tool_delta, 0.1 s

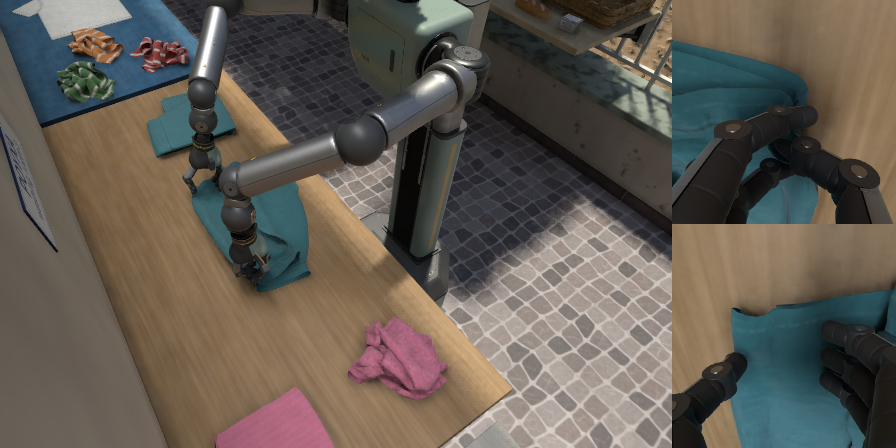R -406 1028 1007, -16 98 -11, 82 20 54, 58, tips 0 -39 145, 23 36 147, 0 37 147, -23 36 147. L -222 1022 683, 0 100 0, -84 0 -55, 0, tips 0 1 140, 23 14 139, 0 -15 148, -23 10 141. Base. Camera 1898, -1 77 64, 100 1 0

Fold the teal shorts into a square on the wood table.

R500508498500500500501t500500500i500501500m500501500r500501500 L500500500t500481486i500500500m500523490r500504497 B500500500
